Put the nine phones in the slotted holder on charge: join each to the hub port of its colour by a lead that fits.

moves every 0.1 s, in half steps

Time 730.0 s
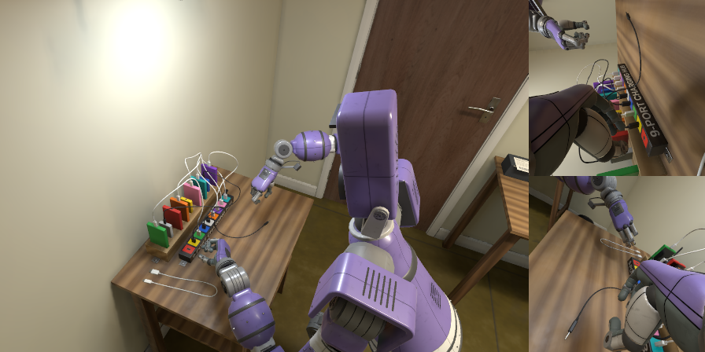C541 R518732476497600498433497426017t516525607i517569608m506544574r490540566e605673499 L470737415420549534466510406016t515468624i524438626m506437625r490460566e534732317

L517480450
L511488472
hold
L499500498
hold
hold
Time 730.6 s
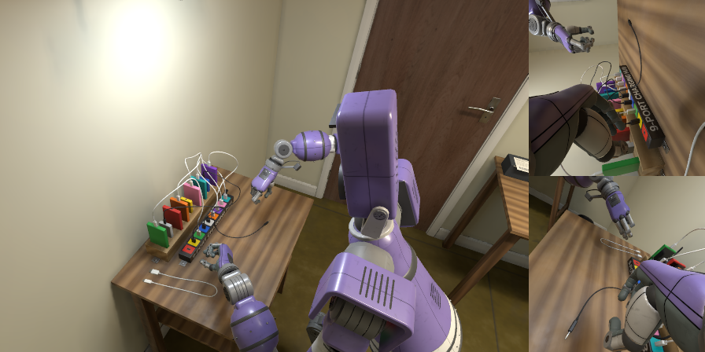C541 R518732476497600498432497426017t516525607i517569608m506544574r490540566e605673499 L471734410420549534466510406016t515468624i524438626m506437625r490460566e536731310

B500497500
B500491500
B500483500
R501502504498500501500 L501500504 B500476500
B500470500
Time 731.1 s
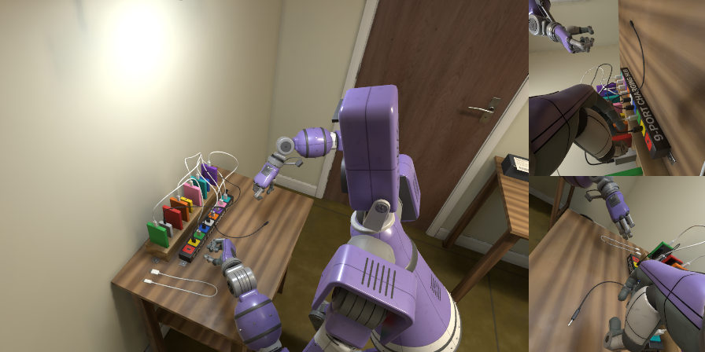C541 R520732483497600498433496426017t516525607i517569608m506544574r490540566e608673504 L474734416420549534466510406016t515468624i524438626m506437625r490460566e538731315

B500467500
B501465500
B501463500
B501464500
B500467500
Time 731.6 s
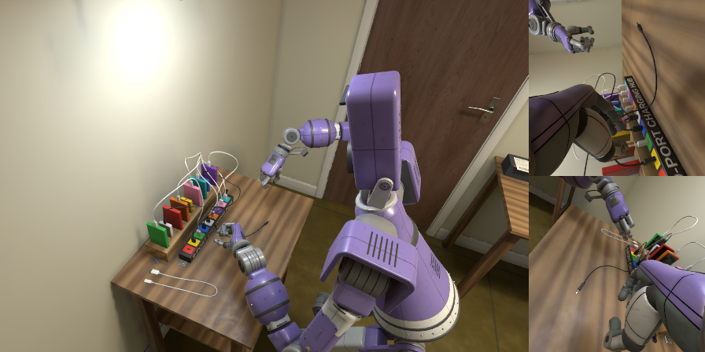C541 R527732500497600497432496426017t516525607i517569608m506544574r490540566e614673521 L481734434420549534466510406016t515468624i524438626m506437625r490460566e545731332

B500471500
B500475500
B500481500
B500488500
hold
